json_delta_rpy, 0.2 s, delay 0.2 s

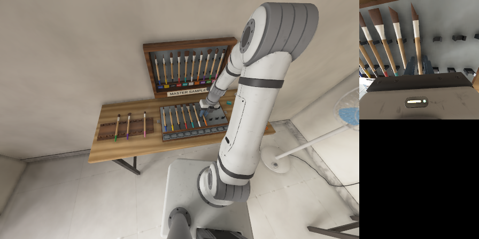R 466 37 22, -4 19 -98, 23 -95 -19, 22. Base. Camera -6 156 655, 55 4 -83, 8 -100 0

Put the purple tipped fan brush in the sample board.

{"arm": {"position": {"x": 0.3, "y": -0.2, "z": 5.9}}}
